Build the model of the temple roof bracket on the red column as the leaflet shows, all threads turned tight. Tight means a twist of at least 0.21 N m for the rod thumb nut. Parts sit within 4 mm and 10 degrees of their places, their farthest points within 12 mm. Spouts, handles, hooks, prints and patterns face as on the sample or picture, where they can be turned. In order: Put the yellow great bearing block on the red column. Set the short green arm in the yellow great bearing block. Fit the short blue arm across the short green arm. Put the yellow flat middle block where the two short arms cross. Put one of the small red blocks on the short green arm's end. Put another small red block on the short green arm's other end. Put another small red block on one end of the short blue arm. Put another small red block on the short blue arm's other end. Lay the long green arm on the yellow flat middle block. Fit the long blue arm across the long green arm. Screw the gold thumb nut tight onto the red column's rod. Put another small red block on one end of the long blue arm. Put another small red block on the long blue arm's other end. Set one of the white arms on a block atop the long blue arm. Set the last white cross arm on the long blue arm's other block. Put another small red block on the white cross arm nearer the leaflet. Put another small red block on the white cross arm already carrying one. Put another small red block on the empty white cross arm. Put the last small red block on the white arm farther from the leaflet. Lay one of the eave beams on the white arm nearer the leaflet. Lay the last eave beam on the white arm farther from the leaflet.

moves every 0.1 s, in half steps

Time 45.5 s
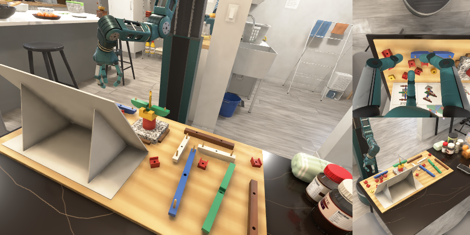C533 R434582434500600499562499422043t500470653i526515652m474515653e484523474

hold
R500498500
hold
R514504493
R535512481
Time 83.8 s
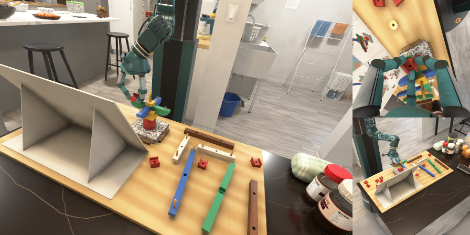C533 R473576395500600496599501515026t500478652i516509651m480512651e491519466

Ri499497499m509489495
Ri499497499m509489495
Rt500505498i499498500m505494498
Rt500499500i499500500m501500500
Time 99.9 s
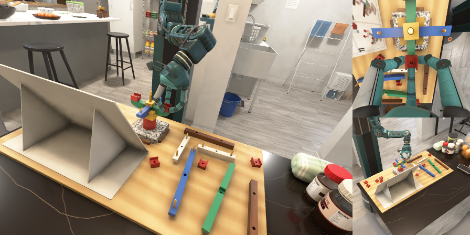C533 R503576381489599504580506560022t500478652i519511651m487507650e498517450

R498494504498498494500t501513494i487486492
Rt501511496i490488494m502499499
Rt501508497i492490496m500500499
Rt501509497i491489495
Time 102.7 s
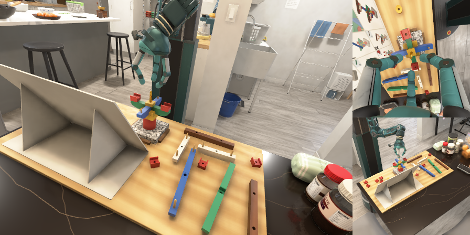C533 R485556390494600502593505536044t500470653i526515653m474515652e493518456

R389540551497554499500
R394548550497554499500
R396554549497556499500
R394554547497556499500
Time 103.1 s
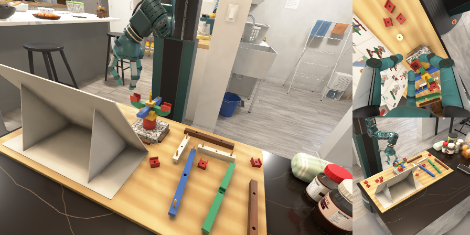C533 R463566400496600502600504497044t500470653i526515653m474515652e491519463

R393556549498554501500
R393556549498554501500
R394556547498554501500
R394554547497552499500
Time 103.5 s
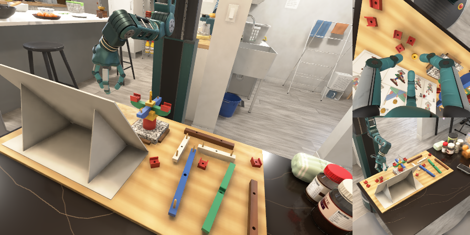C533 R441577410498600502592502461044t500470653i526515653m474515652e489519462

R394556547497550499500
R394556547498548501500
R396554546500544500500
R399550544500540500500
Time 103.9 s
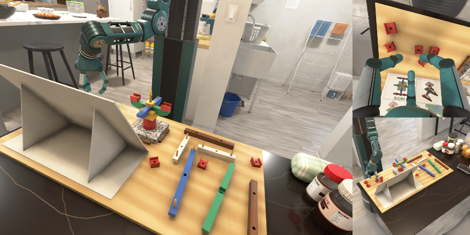C533 R420588420500600500574500433044t500470653i526515653m474515652e481518455

R417542537500534500500
R435532529500526500500
R456522520500516500500
R470514513501510502500
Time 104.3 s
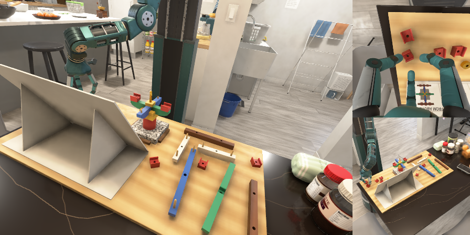C533 R408594425501600500562499422044t500470653i526515653m474515652e469515449

R487508506
R496502501
R500500500500500500500
hold
R500504500
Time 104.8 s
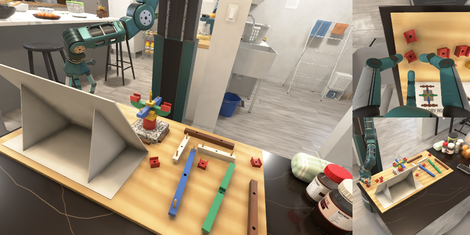C533 R407594426500600500561500421044t500470653i526515653m474515652e467514449

R499518498
R498534497498500501500
R499538496
R499534498
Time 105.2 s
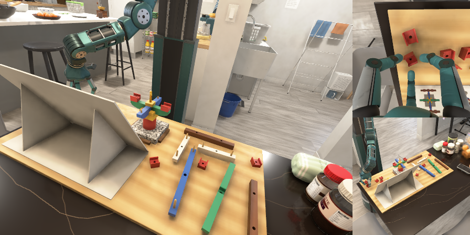C533 R407600425500600500561500421044t500470653i526515653m474515652e465513447

R500526500
R500520500
R500514500
R500510500
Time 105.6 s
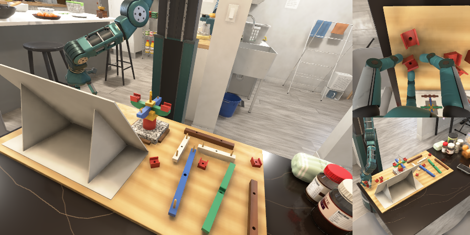C533 R407605425500600500561500421044t500470653i526515653m474515652e462511445

hold
R500502500
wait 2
Rt500503500i497498500m502499500
Rt500505500i495497500m507496500
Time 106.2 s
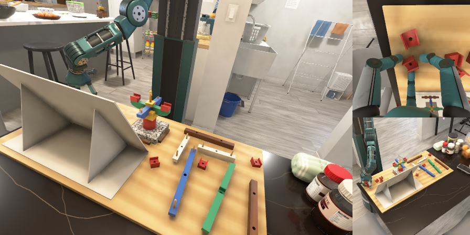C533 R407605425500600500561500421043t500470653i526515653m474515652e462511444

Rt500505500m504498500
Rt500505500i495497500m504498500
Rt500505500i495497500m504498500
Rt500504499i495497498m505497499
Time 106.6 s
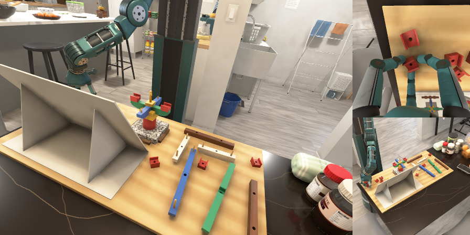C533 R407605425500600500561500421031t500476653i520512653m479512653e462511444

Rt500507496i490494495m511494495
Rt500512494i486492492m516491492
Ri488493494
Rt500507497i494496497m510494495
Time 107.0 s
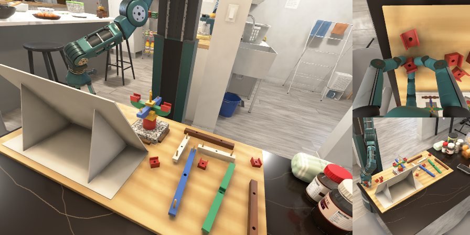C533 R407605425500600500561500421023t500478652i513507649m481511652e462511444

Rt500508497i499500500m511493495
hold
Rm511493495
R500498500m510493495
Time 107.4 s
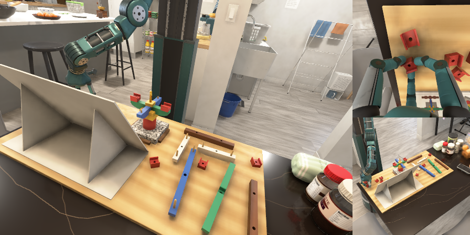C533 R407605425500600500561500421024t500477652i514508650m481511652e462511444

R500488500m510492495
R502478499m510492494
R515468494500498500500m510492494
R533464492500494500500m510492494
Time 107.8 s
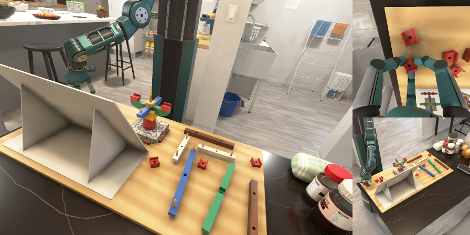C533 R408601425500600500562500421024t500477652i514508650m481511652e465513446

R553460488498490501500m510491495
R569458484497486499500t500510496i497498499m511490494
R586456480497480499500t500511495i496497498m513489493
R597454475496476501500t500512495i494496497m514488492
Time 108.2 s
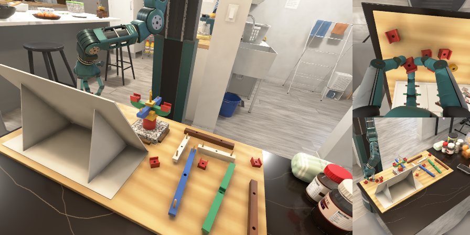C533 R421593422499600498569499428024t500478652i514508650m481511651e479517454

R606454474496472501500m514488492
R612452472496468501500i495497498m514487492
R612454472496462501500m514487492
R613456471496460501500m514487492
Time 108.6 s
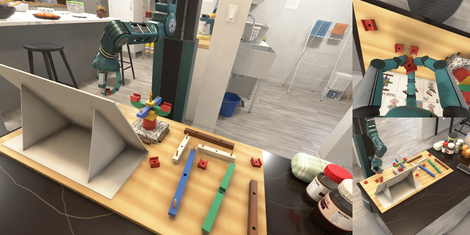C533 R443583416498600495583499445023t500478652i513508650m481511651e491519466

R613456471496456501500t499512495m514487492
R613456471497452502500t499512495i496497498m514487492
R611458471497450502500m514486491
R611460471497450502500i496497498m514486491
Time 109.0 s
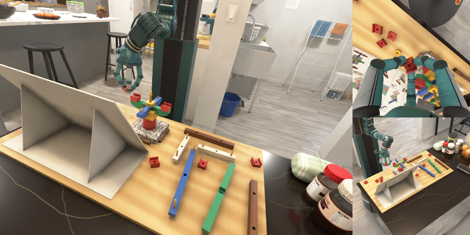C533 R466574411498600493597500474023t500478652i513508650m481511651e492519476

R611464471497450502500t499513494i496497498m514486491
R606468471497450502500t499513494i497497498m514486491
R594478475497456502500t499513494m514486491
R577492479497464502500t499512495m513486492
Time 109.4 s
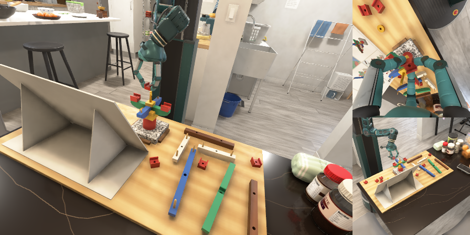C533 R487567405498599490600503507023t500478651i514508650m481511651e488519475

R549510486498478501500t499512495i497498498m513486491
R522524493t499512495i498498499m513486491
R503520498t499512495i498498499m513485491
Rt499512495i498498499m513486491
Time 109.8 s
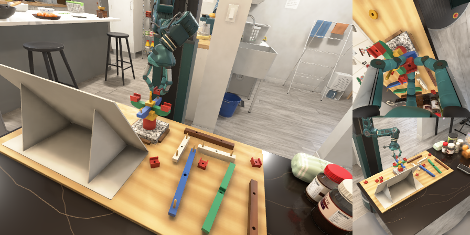C533 R493570404498599489598504517023t500478652i514508650m481511651e488519474

R500502500t499512495i498498499m513486491
Rt499512495i498498499m513485491
Ri498498499m513485491
Ri499498499m513485491
Rt499512495i499498500m513485492
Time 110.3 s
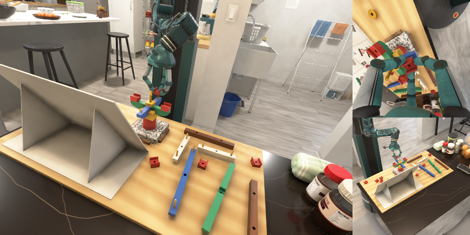C533 R493570404498599489599504517023t500478652i514508650m481511651e488519474

Rt499512495i499498500m513485492
Rt499512494i499498499m513485491
R502500499505500504500t499512494i499498499m513485491
R502502499512500507500t499512494i499498499m513485491
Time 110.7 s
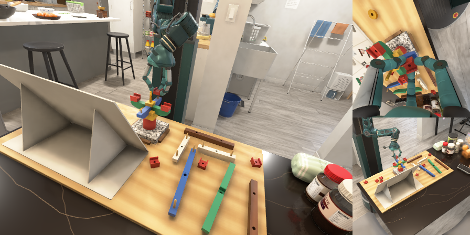C533 R493570404497599490599504517024t500478651i514508650m481511651e488519473

R502508499509500506500t499512495i499498499m513485491
R502512499t499512495i499498499m513485491
R500514500t499512495i499498500m513485492
R500512500t499512495i499498500m513485491
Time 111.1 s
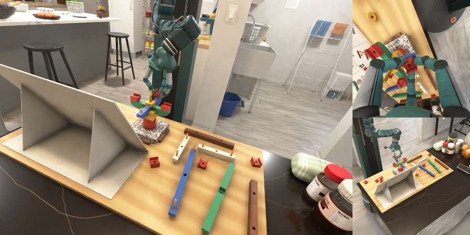C533 R493572403495600494598506517024t500478651i514508650m481511651e489519471

R499512503497502502500t499512495i499498500m513485492
R501512504494500502500t499512495i499498499m513485491
R502514503492500503500t499512495i499498499m513485491
R501514502492500503500t499512495i499498499m513485491
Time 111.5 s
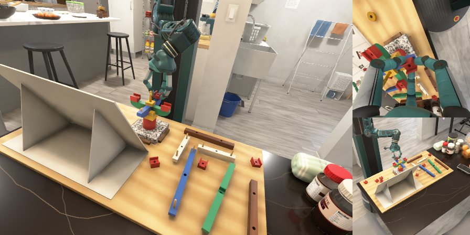C533 R493575404493599491598508516024t500478651i514508651m481511651e488519473

R501516502t499513495i500498500m512486492
R498518501t499513495i500498500m512486492
R498516501t499513495i500498500m512486492
R498508501t499513494i499497499m512486492
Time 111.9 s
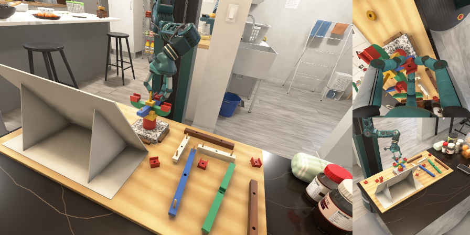C533 R494577404492599488598510516024t500477652i515509651m482510650e488519473

R500502500504500499500t499513495i499497499m512486493
R499496498508500497500t499513495i499497499m512486493
R498494497509500496500t499513495i499497499m512486493
R498492497509500496500t499513494i499497499m512486492
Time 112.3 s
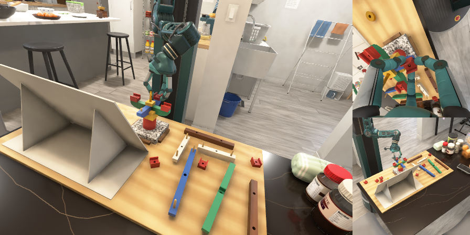C533 R493576404494599492598508516024t500477652i515508651m482511651e488519472

Rt499513494i499497499m512486492
Rt499513494i500497499m512486492
Rt499513494i500497499m512486492
Rt499513494i500497499m512486492
Rt499510496i500498500m510491495
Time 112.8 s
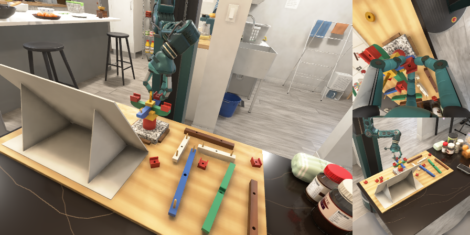C533 R493576404495600494598506516024t500477652i515508651m481511651e489519471

Rt500503499i500499500m503496499
Rt500499500i501500500m499500500
Rt500499500i501501500
Rt500499500i502501500m499501500
Rt500498500i503502500m498501500
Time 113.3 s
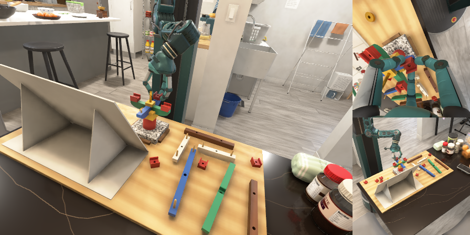C533 R493576404495600494598506516028t500475652i516509651m480512651e489519471

Ri502501500
Rt500499499
Ri504502501
Rt500499500i505503501
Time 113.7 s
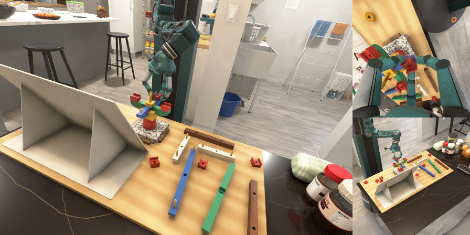C533 R493576404495600494598506516033t500474651i519511651m478513651e489519471

Ri505503501m499501501
Rt500499501
Ri502501501
R500496500t500497501i504502501m497502501
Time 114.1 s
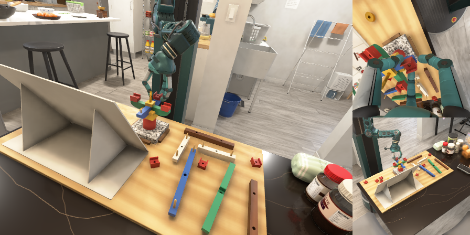C533 R493575404495600494598506516037t500472652i523513652m477513652e489519471

R500476500t500497500m497502500
R496452501500502500500t500498500
R483432507500510500500
R464428515499524498500
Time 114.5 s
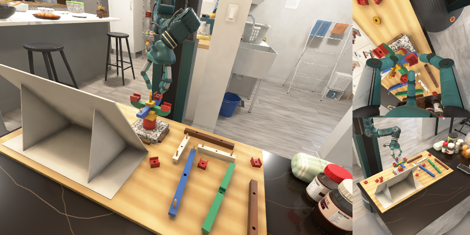C533 R491565404495600494599506512043t500470653i526515653m474515652e489519471

R429454524498544497500
R400492531497562495500
R392522540497572495500
R396538546499576496500
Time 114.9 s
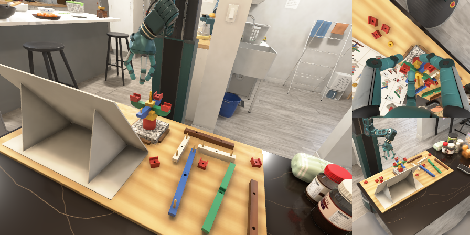C533 R472564411496600494595502469044t500470653i526515653m474515652e490519474

R403546549502574496500
R404548548502574496500
R402550545502572496500
R401552543502570496500
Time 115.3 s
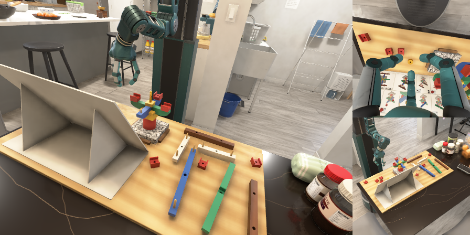C533 R453573421498600497568499426044t500470653i526515653m474515652e493519471

R397554541502568499500
R396554542502564499500
R396554542502560499500
R397552544502558499500
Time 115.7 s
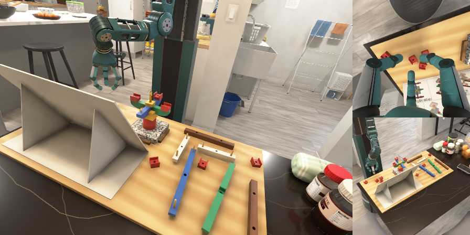C533 R432584430500600498530498405044t500470653i526515653m474515652e486519461

R404548541503552501500
R413544535503544501500
R430536528502534499500
R447526522502524499500
